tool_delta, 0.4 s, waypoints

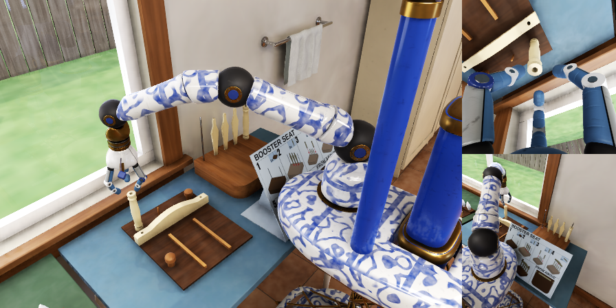R -332 673 855, -7 100 7, -96 -8 27, 45, tips 0 -31 146, 26 15 147, -26 15 147. Base. Camera 867, -2 55 83, 100 3 0

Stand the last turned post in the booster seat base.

R497489555500500500499t500500500i500500500m500500500 B500500500
